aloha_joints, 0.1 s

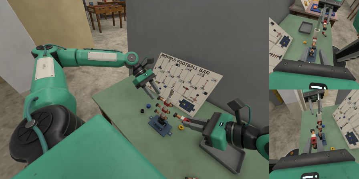R joints 130 27 -135 134 129 5 155, 405 37 238, 7 81 -58, 100 -8 1, 18. L joints 100 76 -104 122 137 -53 115, 453 218 229, -3 -80 -59, -100 4 0, 38. Torso joints 531. Base. Camera 115 56 606, 54 48 -69, 66 -75 0
[1.744, 1.327, -1.813, 2.128, 2.388, -0.927, 2.006, 0.35, 2.273, 0.470, -2.363, 2.339, 2.253, 0.086, 2.713, 0.16, 0.531, 0.000, 0.000, 0.000]

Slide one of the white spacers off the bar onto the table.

[1.779, 1.278, -1.797, 2.155, 2.381, -0.894, 2.093, 0.35, 2.181, 0.425, -2.442, 2.336, 2.325, 0.196, 2.540, 0.13, 0.530, 0.000, 0.000, 0.000]
